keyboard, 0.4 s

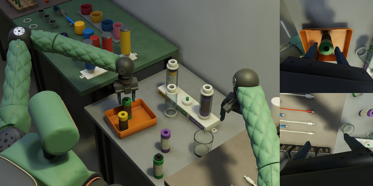R 346 1059 1054, 0 100 0, -81 0 58, 110. L -92 1273 1440, 0 100 0, 97 0 24, 57. Camera 1292, -1 65 76, 100 2 0

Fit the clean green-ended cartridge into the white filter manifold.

L> d14 r30 s35 z3
